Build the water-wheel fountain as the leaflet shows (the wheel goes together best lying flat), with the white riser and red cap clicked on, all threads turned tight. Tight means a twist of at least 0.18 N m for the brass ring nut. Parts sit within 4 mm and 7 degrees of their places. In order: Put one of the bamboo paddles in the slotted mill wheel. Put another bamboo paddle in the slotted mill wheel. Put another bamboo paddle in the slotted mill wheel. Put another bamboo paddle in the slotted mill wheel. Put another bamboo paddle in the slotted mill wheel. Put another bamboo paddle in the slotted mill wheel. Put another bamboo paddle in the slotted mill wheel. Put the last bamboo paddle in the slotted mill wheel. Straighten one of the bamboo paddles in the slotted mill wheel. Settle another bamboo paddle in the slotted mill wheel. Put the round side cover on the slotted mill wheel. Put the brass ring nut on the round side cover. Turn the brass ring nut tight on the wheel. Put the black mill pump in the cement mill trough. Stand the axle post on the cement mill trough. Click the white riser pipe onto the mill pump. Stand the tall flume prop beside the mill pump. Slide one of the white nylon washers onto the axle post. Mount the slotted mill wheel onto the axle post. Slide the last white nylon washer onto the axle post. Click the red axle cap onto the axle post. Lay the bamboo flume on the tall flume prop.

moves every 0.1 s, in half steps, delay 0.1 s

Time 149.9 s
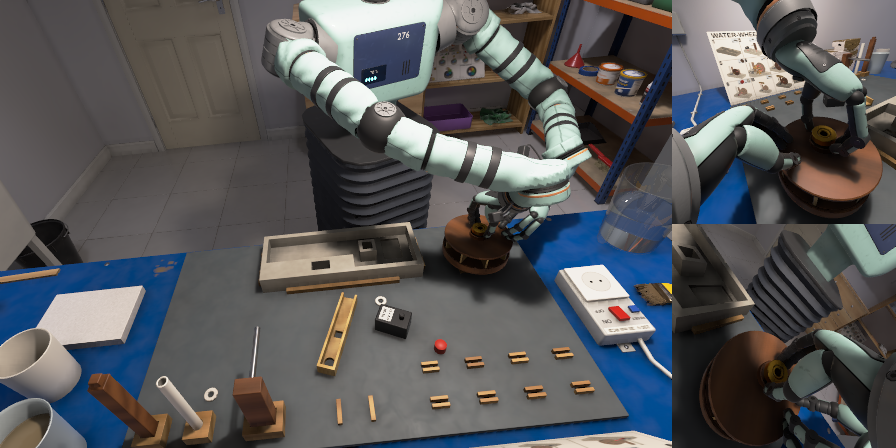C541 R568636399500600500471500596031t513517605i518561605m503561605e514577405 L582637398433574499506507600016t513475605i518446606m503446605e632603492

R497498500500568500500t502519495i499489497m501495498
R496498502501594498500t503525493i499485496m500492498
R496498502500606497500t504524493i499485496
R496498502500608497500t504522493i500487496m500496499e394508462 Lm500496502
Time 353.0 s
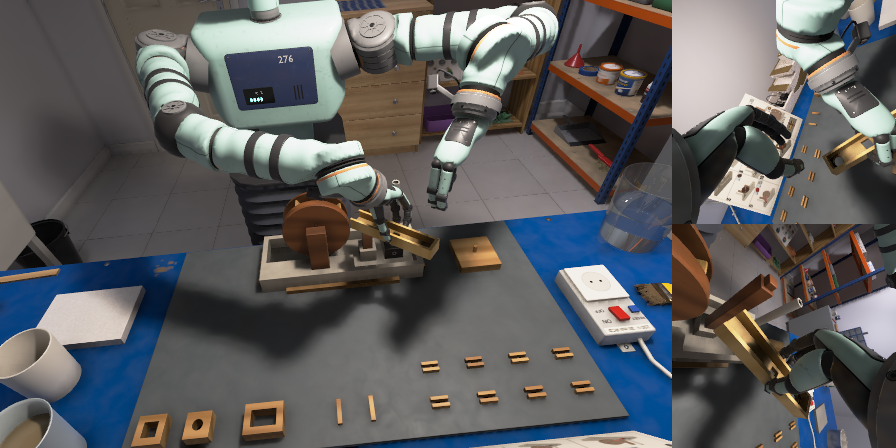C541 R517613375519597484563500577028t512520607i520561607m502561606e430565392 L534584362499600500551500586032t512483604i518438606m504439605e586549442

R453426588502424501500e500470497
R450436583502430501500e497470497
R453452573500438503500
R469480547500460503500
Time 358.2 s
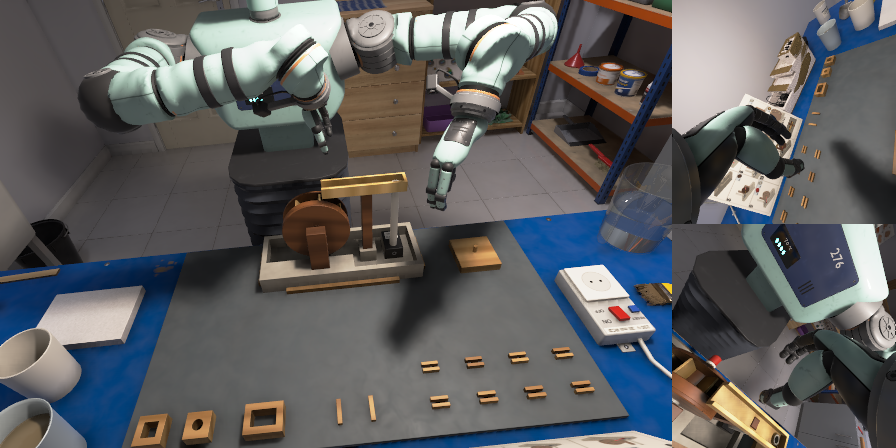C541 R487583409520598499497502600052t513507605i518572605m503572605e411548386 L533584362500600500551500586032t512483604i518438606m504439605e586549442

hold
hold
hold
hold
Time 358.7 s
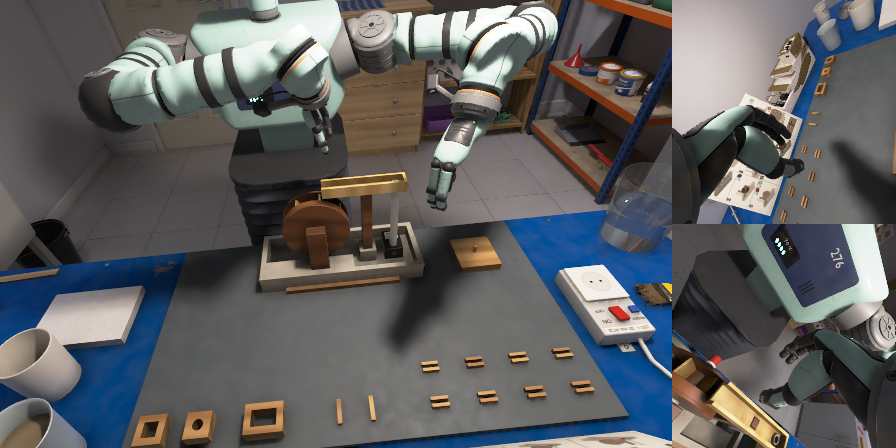C541 R488583409520598499497502600052t513507605i518572605m503572605e411548386 L534584362500600500551500586032t512483604i518438606m504439605e586549442

done
